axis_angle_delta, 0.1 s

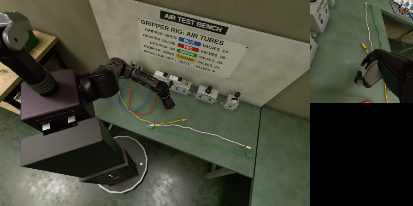R 114 -479 78, 37 -6 -93, -88 -33 -33, 8, tips 15 25 91, 15 54 92, 6 37 62, -8 34 56, -18 33 50. Base. Camera -328 -222 1046, 44 -16 -89, -33 -94 1

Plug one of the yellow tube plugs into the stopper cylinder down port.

position: -4.9 -1.1 -0.3; rotation: -0.14 0.44 -0.89 16.9; gripper: 0.8; thumb: 0.0 0.0 0.0; index: 0.0 0.0 0.0; middle: 0.0 0.0 0.0; ring: 0.0 0.0 0.0; little: -0.1 0.0 -0.1
